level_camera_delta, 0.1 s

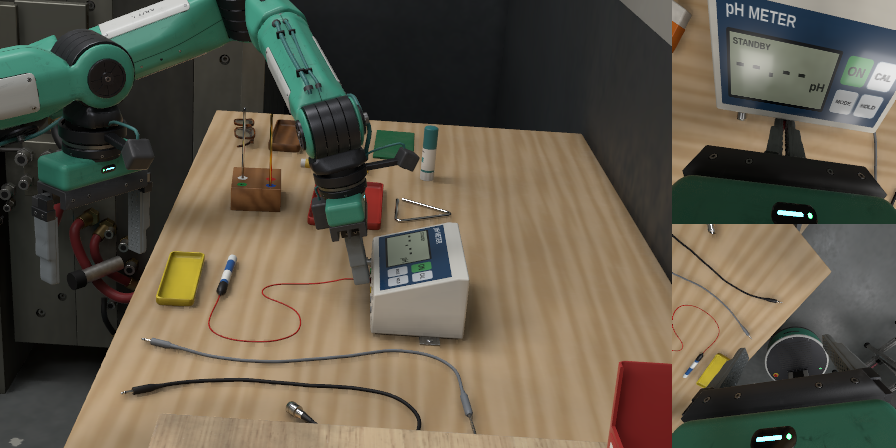R -233 501 1121, 0 100 0, -63 0 -78, 110. L 70 622 1380, 25 97 -1, -3 0 -100, 5. Camera 659, 2 37 93, 100 -6 0

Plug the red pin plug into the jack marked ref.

R500500500500500500500 L500500500500500499511
